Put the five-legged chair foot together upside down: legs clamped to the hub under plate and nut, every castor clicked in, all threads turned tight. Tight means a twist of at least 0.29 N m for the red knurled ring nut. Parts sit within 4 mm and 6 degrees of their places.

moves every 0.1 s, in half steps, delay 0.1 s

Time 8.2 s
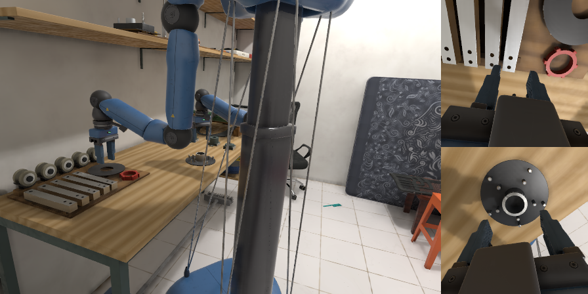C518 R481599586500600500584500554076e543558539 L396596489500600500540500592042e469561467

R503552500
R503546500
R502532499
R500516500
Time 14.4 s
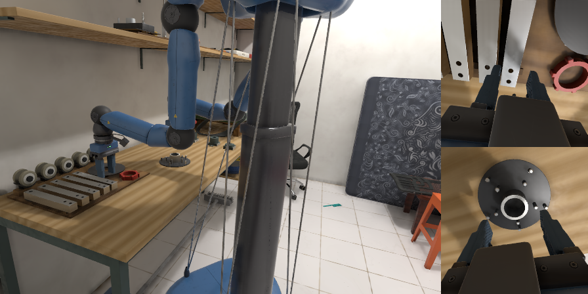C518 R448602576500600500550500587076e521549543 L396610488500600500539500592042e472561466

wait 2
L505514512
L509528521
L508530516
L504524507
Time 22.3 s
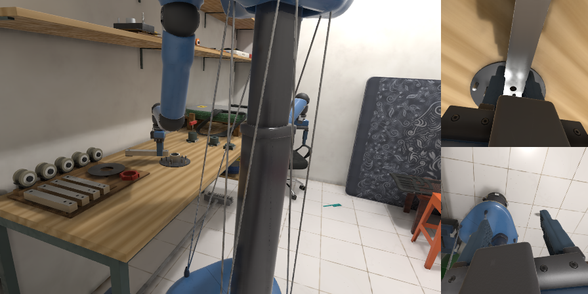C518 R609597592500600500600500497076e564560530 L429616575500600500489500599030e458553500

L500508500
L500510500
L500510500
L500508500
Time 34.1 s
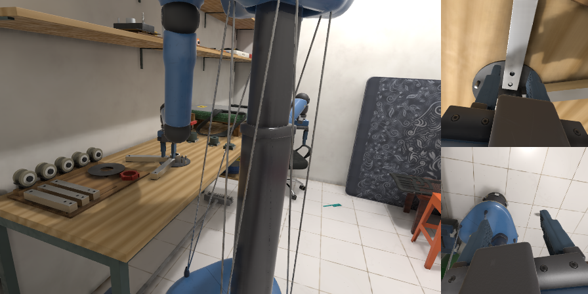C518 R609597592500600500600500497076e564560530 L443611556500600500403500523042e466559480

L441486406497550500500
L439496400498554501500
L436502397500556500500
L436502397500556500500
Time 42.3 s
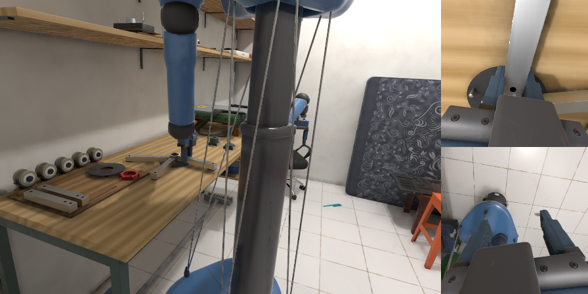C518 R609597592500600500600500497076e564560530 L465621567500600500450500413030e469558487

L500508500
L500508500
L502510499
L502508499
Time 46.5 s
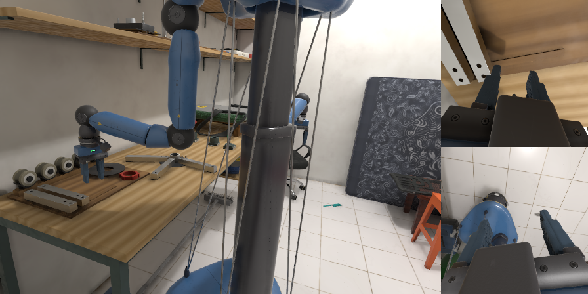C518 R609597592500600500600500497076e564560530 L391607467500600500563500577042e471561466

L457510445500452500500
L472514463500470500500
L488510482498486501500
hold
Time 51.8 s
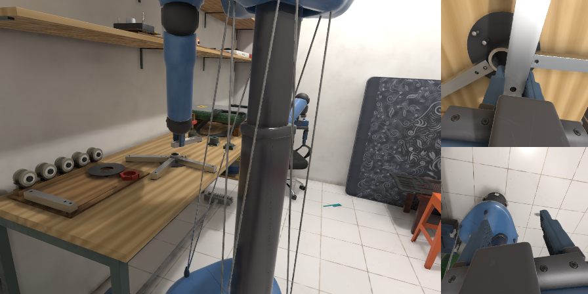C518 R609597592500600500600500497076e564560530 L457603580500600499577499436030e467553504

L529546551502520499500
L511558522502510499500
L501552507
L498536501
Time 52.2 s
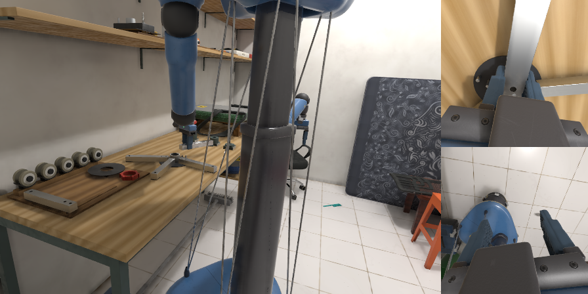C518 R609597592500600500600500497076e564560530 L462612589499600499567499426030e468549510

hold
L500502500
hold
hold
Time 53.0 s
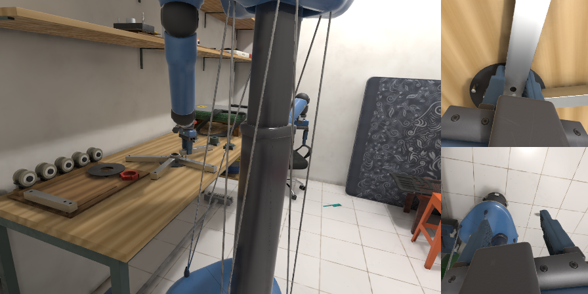C518 R609597592500600500600500497076e564560530 L462618589500600500567500426030e468549510

L500508500
L500508500
L500508500
L500508500
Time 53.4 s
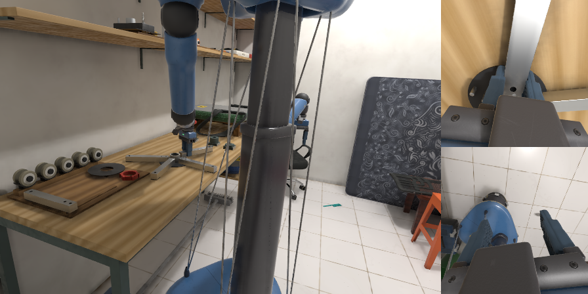C518 R609597592500600500600500497076e564560530 L462620589500600500567500426030e468549510

L502510499
L502510499
L501508502
L500508500
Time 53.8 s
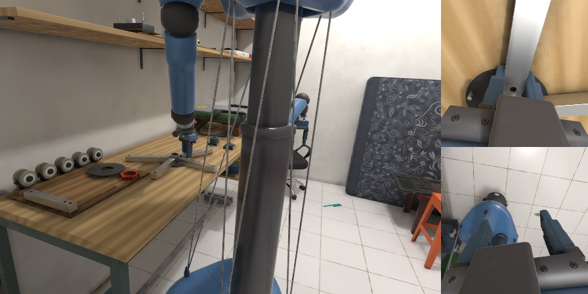C518 R609597592500600500600500497076e564560530 L462623589500600500567500426030e468549511

L500508500
L500504500
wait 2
L502500499500500500512
hold
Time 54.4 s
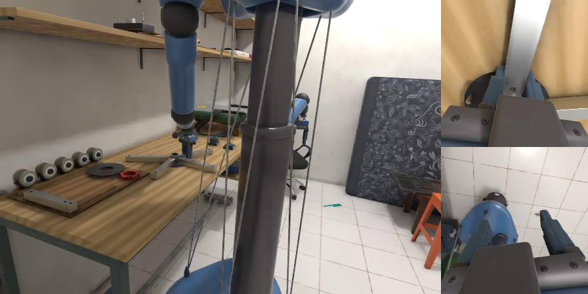C518 R609597592500600500600500497076e564560530 L462624590500600500567500426030e468549511

hold
hold
L499500498
hold
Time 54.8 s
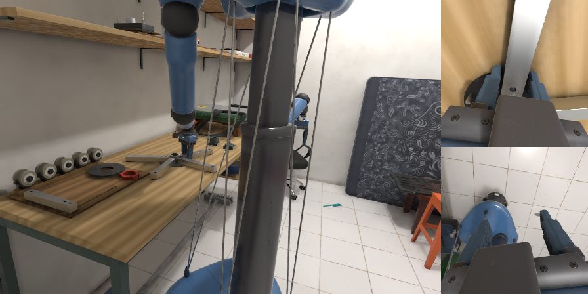C518 R609597592500600500600500497076e564560530 L462624589500600500567500426042e468549511

hold
L500500500
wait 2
L500476500
L499450498
L495430491500496500500
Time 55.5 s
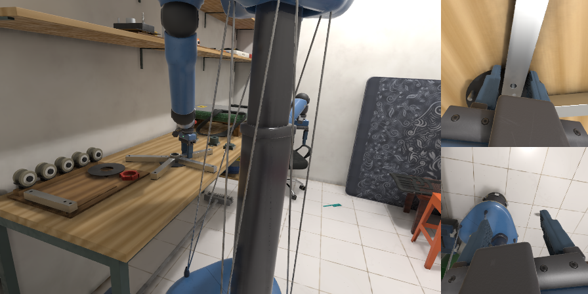C518 R609597592500600500600500497076e564560530 L462621590500600500567500426042e468549511

L488422479500492500500
L470442447500478500500
L453470414498466501500
L440490396497460500500
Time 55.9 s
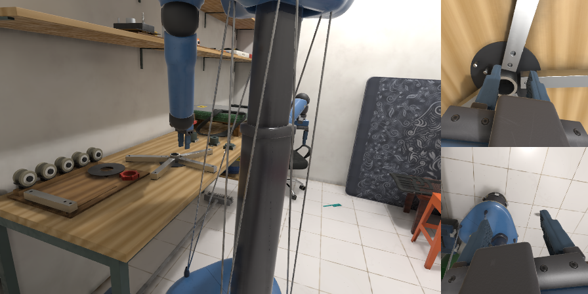C518 R609597592500600500600500497076e564560530 L456607579500600501578501437042e466555499

L437498392499456498500
L437502389500454500500
L438502390498456501500
L437502392498456501500
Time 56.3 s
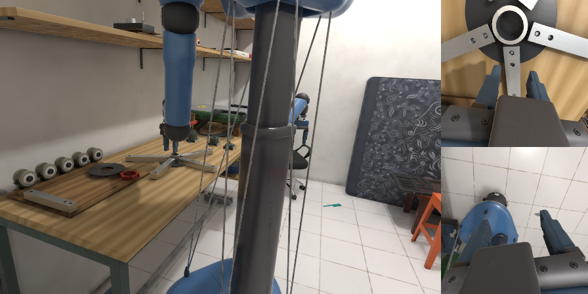C518 R609597592500600500600500497076e564560530 L444606558500600501592500462042e466559484

L437502392500456500500
L438502390500456500500
L438502390498456501500
L437502392497456500500
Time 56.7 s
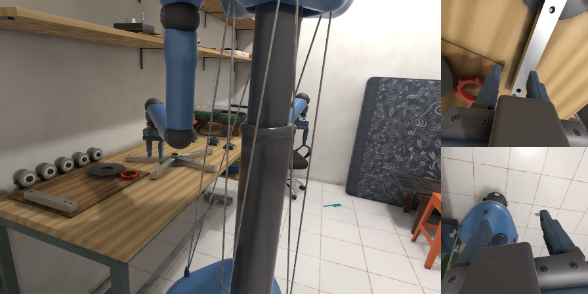C518 R609597592500600500600500497076e564560530 L430606534500600501600500494042e470561467

L437504392497456500500
L437504392498456501500
L437502392498456501500
L438502390498456501500
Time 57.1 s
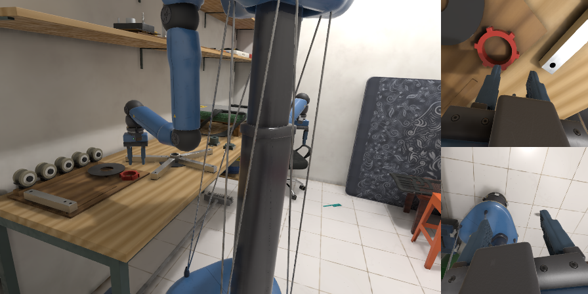C518 R609597592500600500600500497076e564560530 L416607510501600501596499527042e477560461

L438502390498456501500
L437502392498456501500
L437502392497456500500
L435502390497454500500
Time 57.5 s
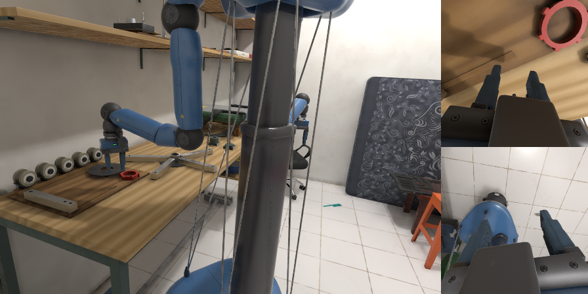C518 R609597592500600500600500497076e564560530 L403607487500600501582499557042e479560463

L437502392498456501500
L435500390498456501500
L437500392497456500500
L442502398497458500500
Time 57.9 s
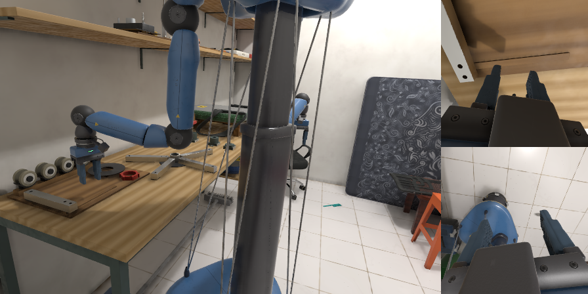C518 R609597592500600500600500497076e564560530 L389607463500600501559499581042e470561466

L447504407498462501500
L460510432498474501500
L474516456498484501500
L488512479498492501500
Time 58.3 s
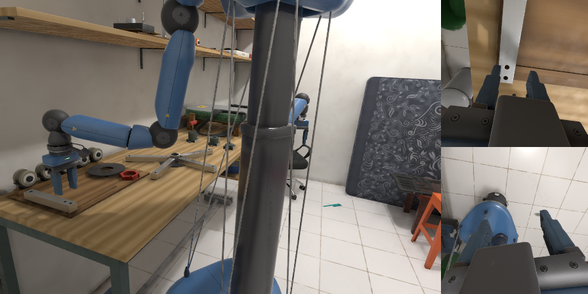C518 R609597592500600500600500497076e564560530 L379609446500600501538499592042e457560464

hold
L500500500
hold
L500504500
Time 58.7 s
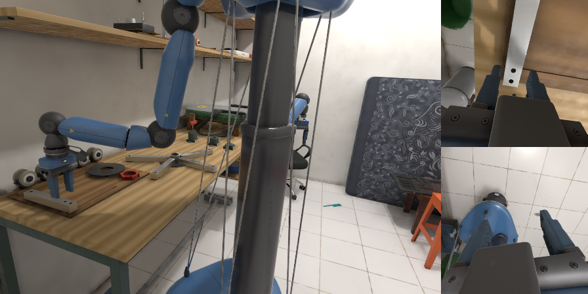C518 R609597592500600500600500497076e564560530 L378610444500600500536500593042e456559463

L500518500
L500532500
L500538500
L500538500
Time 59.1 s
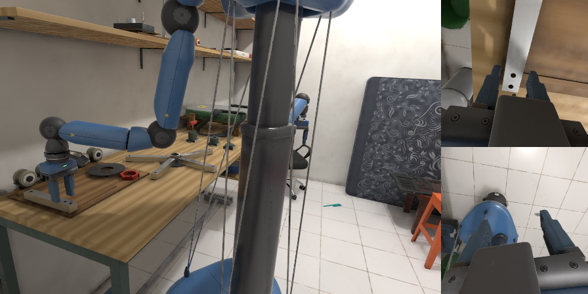C518 R609597592500600500600500497076e564560530 L378615444500600500536500593042e456559463

L500534500
L500528500
L500516500
hold
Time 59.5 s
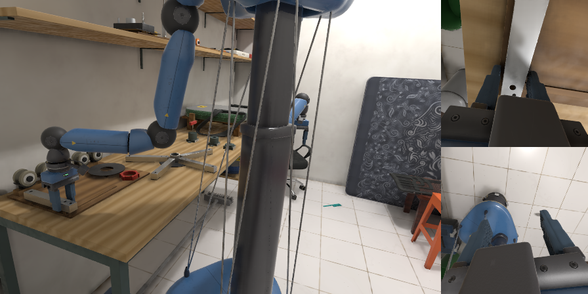C518 R609597592500600500600500497076e564560530 L378622444500600500536500593042e456559463

hold
L500500500500500500460
L500500500500500500460
L499500498500500500460
hold
L500498500500500500470
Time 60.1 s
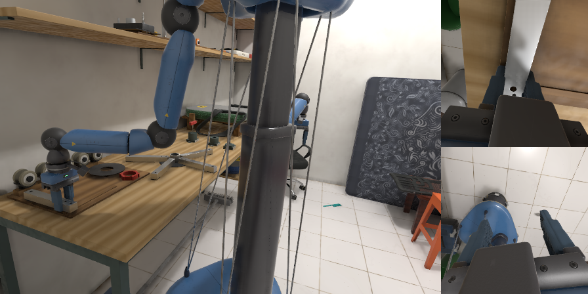C518 R609597592500600500600500497076e564560530 L378622444500600500536500593030e456559463

hold
L500496500
L502476506
L506456516500502500500
L518454544500506500500
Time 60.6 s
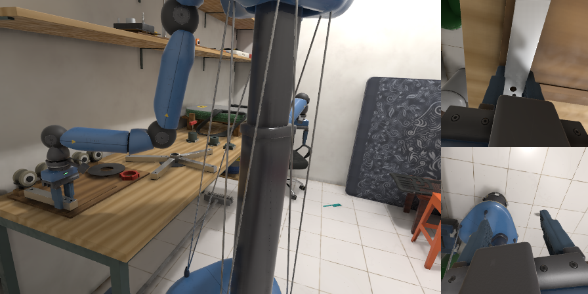C518 R609597592500600500600500497076e564560530 L379619445500600500536500593030e456559463

L532458577500510500500
L541472601501514502500
L545484608501518502500
L546490612501518502500
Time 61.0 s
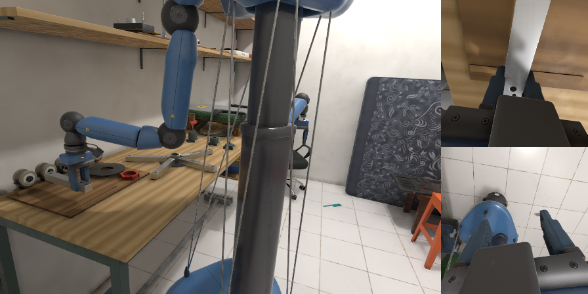C518 R609597592500600500600500497076e564560530 L386612463500600499544500590030e464560466

L547490614501516502500
L547492614503516500500
L547492614503518500500
L546490615503518500500
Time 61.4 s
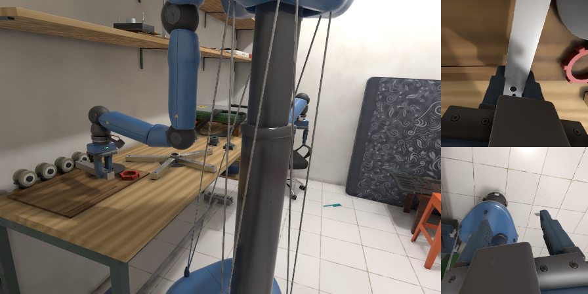C518 R609597592500600500600500497076e564560530 L396610488500600499556501583030e472561466

L547490614503516500500
L546490615503516500500
L546490615503518500500
L546490615503518500500
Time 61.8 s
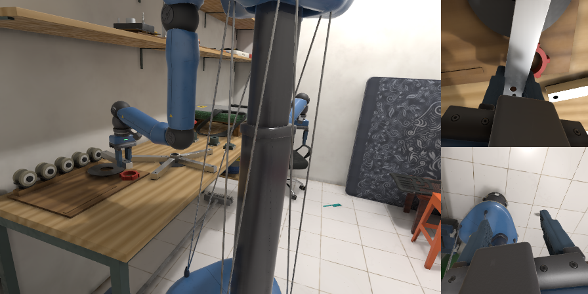C518 R609597592500600500600500497076e564560530 L407608513500600499566501575030e471561466

L546490615503516500500
L546490615503516500500
L546490615503518500500
L547490617503518500500
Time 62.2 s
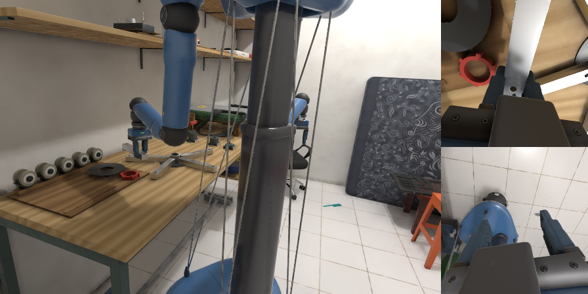C518 R609597592500600500600500497076e564560530 L417606538500600499575501566030e465560473

L547490617503516500500
L546490615503516500500
L545488618503518500500
L545488618503518500500
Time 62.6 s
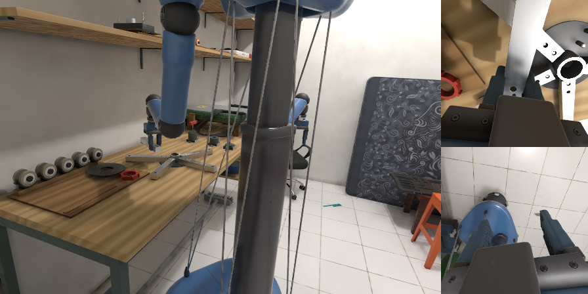C518 R609597592500600500600500497076e564560530 L429604566500600499584500554030e459556493

L546490615503516500500
L546496612503516500500
L541506603503516500500
L526530569503510500500
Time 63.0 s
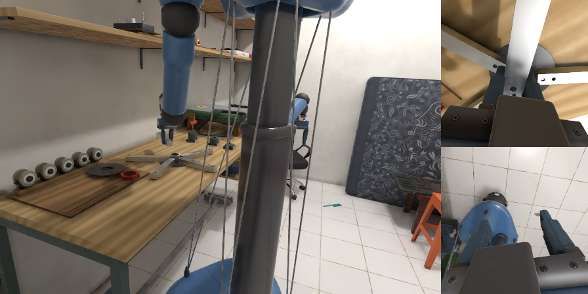C518 R609597592500600500600500497076e564560530 L438604587500600499590500544030e459550508

L512552534503504500500
L503556510
L498544504
L498524501
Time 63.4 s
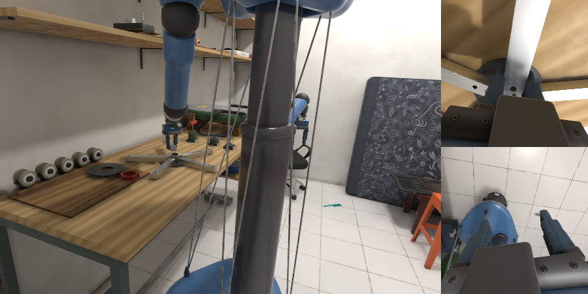C518 R609597592500600500600500497076e564560530 L440616594500600499591500541030e458544518

hold
hold
hold
L499498498
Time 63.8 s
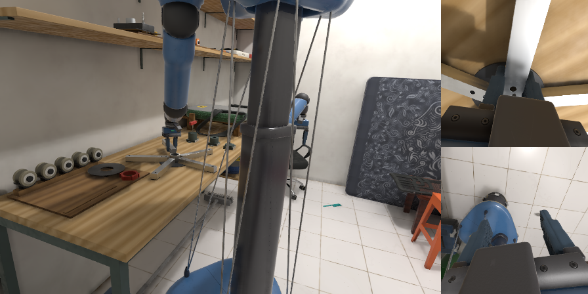C518 R609597592500600500600500497076e564560530 L440617594500600500591500541030e458544518

L499502498501502502500
L500506500
L500510500
L498508501
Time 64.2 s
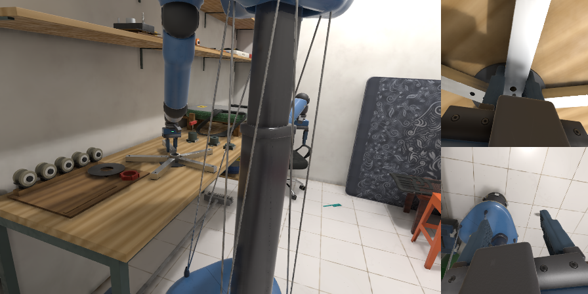C518 R609597592500600500600500497076e564560530 L440618594500600499591500540030e458544518

L500508500
L500508500
L500508500
L500508500
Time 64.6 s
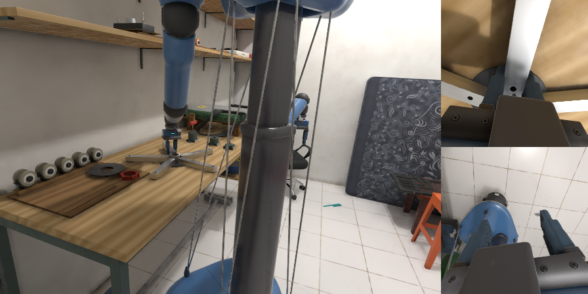C518 R609597592500600500600500497076e564560530 L440620594500600500591500541030e458543518

L500510500
L501508502
L500508500
L500510500
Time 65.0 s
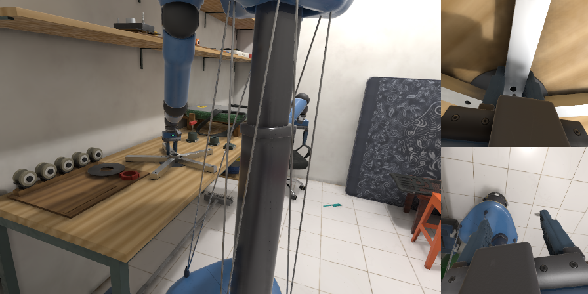C518 R609597592500600500600500497076e564560530 L440623594500600499591500541030e458543519

L500508500
hold
hold
L500500500500500500512
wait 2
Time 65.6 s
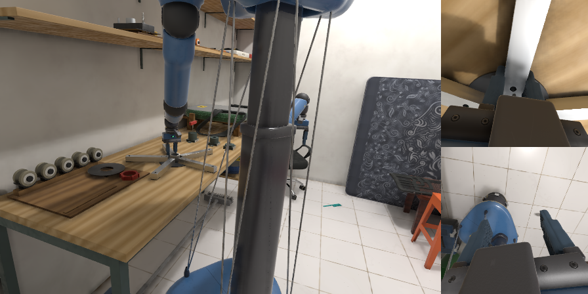C518 R609597592500600500600500497076e564560530 L440624594500600500591500541030e458542520

hold
hold
hold
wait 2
L500478500500500500528
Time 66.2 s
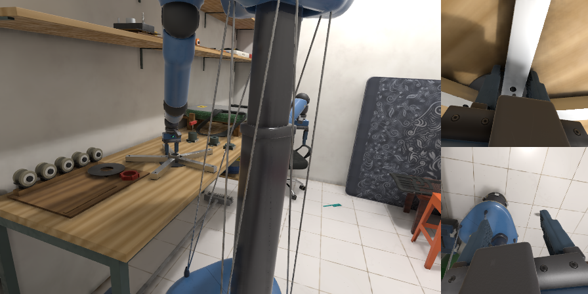C518 R609597592500600500600500497076e564560530 L440624594500600500591500541042e458542520

L499454498
L494436492500498500500
L482430481500492500500
L457448457500482500500
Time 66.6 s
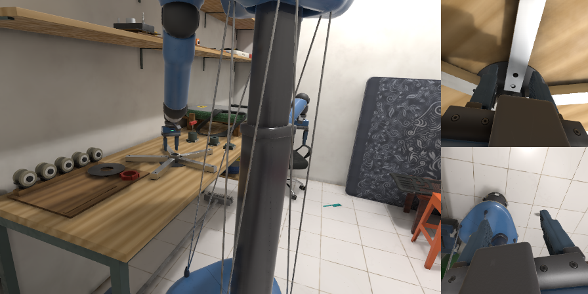C518 R609597592500600500600500497076e564560530 L439613593500600500591500542057e458544517

L435472434500474500500
L422490421500470500500
L417498418500468500500
L417500418499466498500
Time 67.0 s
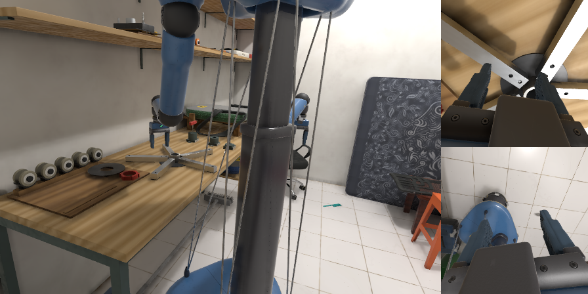C518 R609597592500600500600500497076e564560530 L425608579500600501581500559070e456550506

L418500420497466500500
L418500420498468501500
L418500420498468501500
L418500420500466500500
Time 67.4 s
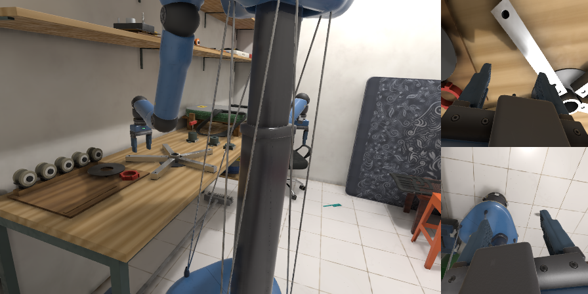C518 R609597592500600500600500497076e564560530 L404608559500600500561500579070e451554494

L418502420500468500500
L425502427498470501500
L435502437498474501500
L453508453500482503500
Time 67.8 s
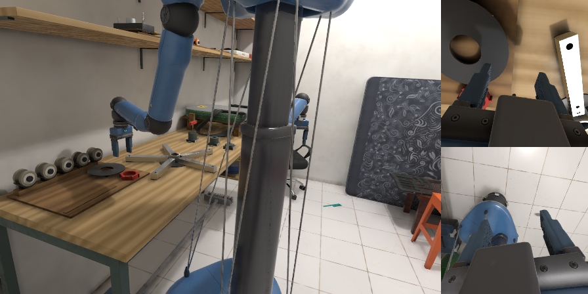C518 R609597592500600500600500497076e564560530 L389608544501600500543500590070e447555489

L472514472500488503500
L487512487
hold
hold
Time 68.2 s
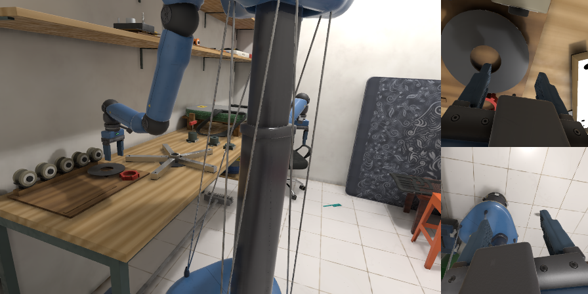C518 R609597592500600500600500497076e564560530 L384611538500600500536500593070e446555487

L500498500
L500502500
L502514499
L502528499
L500534497
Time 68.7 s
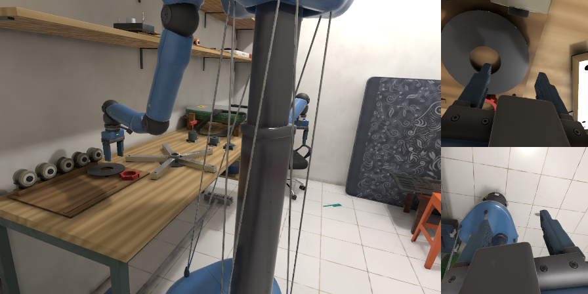C518 R609597592500600500600500497076e564560530 L384612539499600500536500593070e446555487

L500532497
L500528500
L500522500
L500510500
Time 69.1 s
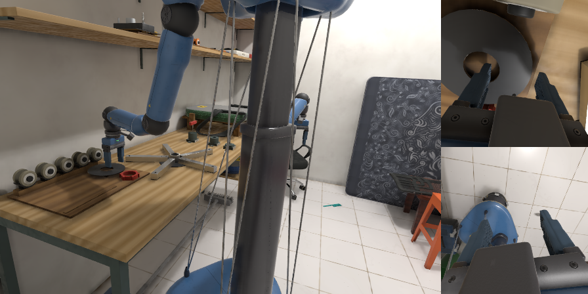C518 R609597592500600500600500497076e564560530 L384620538499600500536500593070e446555487

hold
hold
L500500500500500500460
L500500500500500500460
L500498500500500500460
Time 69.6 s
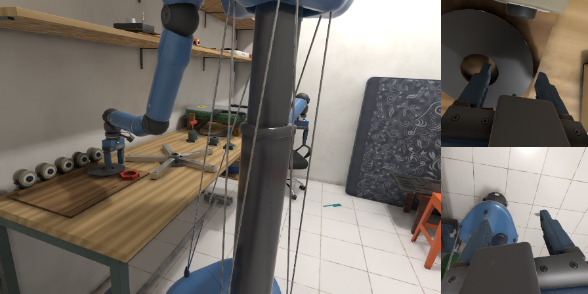C518 R609597592500600500600500497076e564560530 L384621538499600500536500593070e445555487

hold
L502500499500500500460
L500500500500500500490
L500496500500500500490
L500476500500500500490
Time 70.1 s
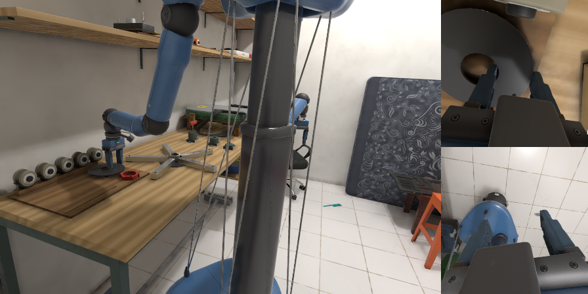C518 R609597592500600500600500497076e564560530 L384620538499600500536500593053e446555487

L500448500
L500424500
L502410499
L504404502
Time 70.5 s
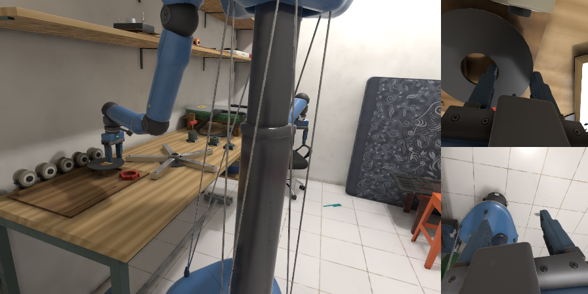C518 R609597592500600500600500497076e564560530 L384611538500600501536500593053e446555487

L513412510
L542442533502500499500
L575474557
L596502569502500499500
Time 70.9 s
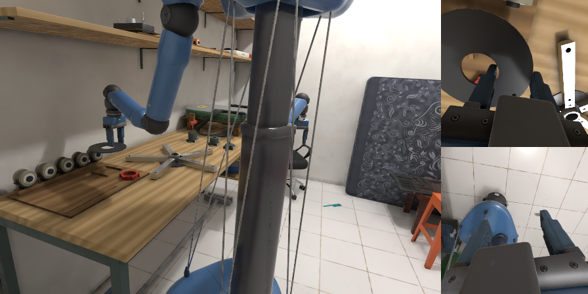C518 R609597592500600500600500497076e564560530 L390594543500600502536498593053e448555489

L601516572503500497500
L604522573503500497500
L602522574504502499500
L601524572504502499500
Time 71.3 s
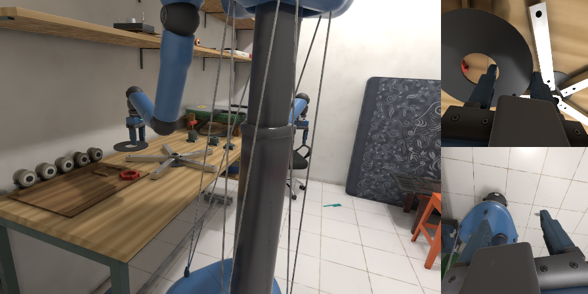C518 R609597592500600500600500497076e564560530 L410597557502600504535496593053e454556491

L601524572504500499500
L602522574503500497500
L602522574503500497500
L594520570504500499500
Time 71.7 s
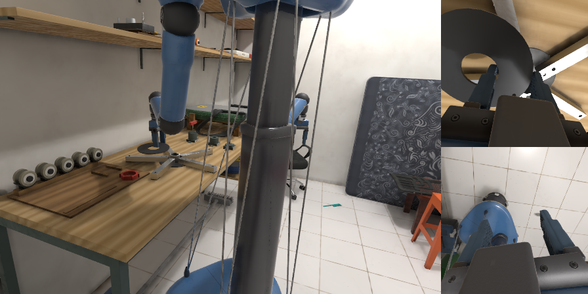C518 R609597592500600500600500497076e564560530 L432603573503600507536492593053e459555495

L585520562
L564522546502500499500
L538522528
L517512512
